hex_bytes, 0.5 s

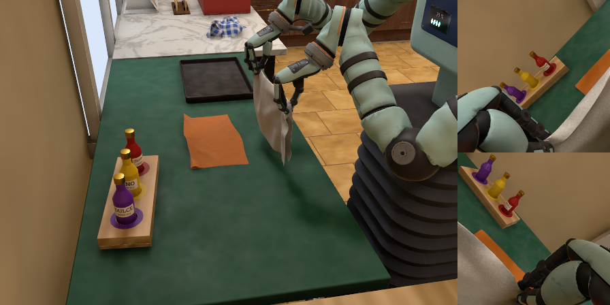R 70 410 1010, -7 100 -3, -97 -8 -23, 0, tips 12 32 105, 20 39 105, 2 39 106. L 120 411 801, -7 100 -3, 97 7 23, 0, tips 13 -25 105, 19 -35 103, 3 -37 105. Base. Camera 604, 0 55 83, 100 0 0

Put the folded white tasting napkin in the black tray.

64D7687F27F07F17F7FFF8008008008008008008008008009BA8AD7F682B80D7F5FFF800800800800800800800800800800800800
